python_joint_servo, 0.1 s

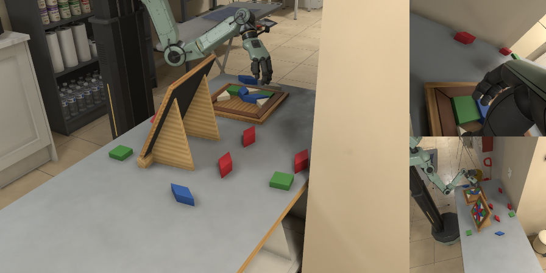R joints -25 8 115 -37 -101 49, 562 96 84, 4 -5 -100, 77 -63 6, 59, tips 19 17 149, 31 94 150, 9 95 150, -14 48 80. Torso joints 653. Base. Camera 1323 -1398 755, -51 71 -49, 83 56 -5
arm.servo_j([-0.437, 0.148, 2.003, -0.647, -1.759, 0.861])
arm.gripper.move(0.059)
arm.move_thumb(0.019, 0.017, 0.149)
arm.move_index(0.031, 0.094, 0.150)
arm.move_middle(0.009, 0.095, 0.150)
arm.move_ring(-0.014, 0.048, 0.080)
torso.move(0.653)
base.move(0.000, 0.000, 0.000)

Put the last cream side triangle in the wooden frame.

arm.servo_j([-0.483, 0.166, 1.966, -0.532, -1.682, 0.766])
arm.move_thumb(0.020, 0.017, 0.149)
